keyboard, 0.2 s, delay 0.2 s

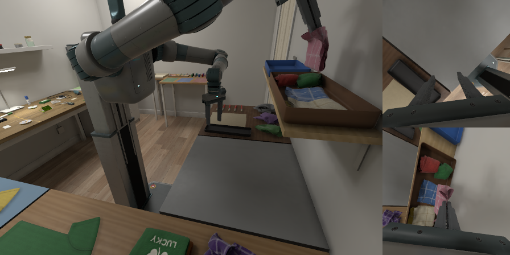R 370 15 611, 48 87 -8, 86 -49 -15, 3. L 106 454 946, 0 100 0, -83 0 -55, 70. Camera 1377, -2 46 89, 100 5 0

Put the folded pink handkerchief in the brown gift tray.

R> d12 f17 s3 e1 j1 x1
